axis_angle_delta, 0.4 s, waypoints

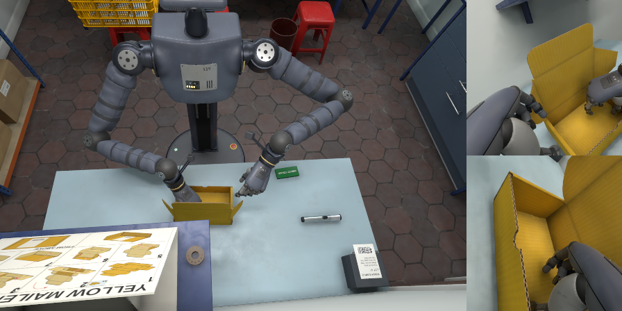R 482 -60 18, 8 -8 -99, 70 71 0, 31, tips 16 15 124, 15 78 125, 6 43 74, -10 40 66, -21 39 60. L 471 122 166, -1 -41 -91, -92 36 -15, 29, tips 15 -16 124, 16 -77 125, 6 -43 74, -10 -40 66, -21 -40 59. Base. Camera 799 12 1071, -45 10 -89, 9 99 6

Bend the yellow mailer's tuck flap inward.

right position: 0.2 -0.4 -1.3; rotation: -0.31 -0.01 0.95 0.2; gripper: 2.7; thumb: -0.5 0.3 0.0; index: 0.1 -0.1 0.0; middle: 0.0 0.0 0.0; ring: 0.0 0.0 0.0; little: 0.0 0.0 0.0
left position: 5.0 0.4 4.0; rotation: 0.56 -0.25 0.79 17.5; gripper: 2.9; thumb: 0.0 0.0 0.0; index: -0.1 -0.1 0.0; middle: 0.0 0.0 0.0; little: 0.0 0.0 -0.1
base: 0.0 0.0 0.0
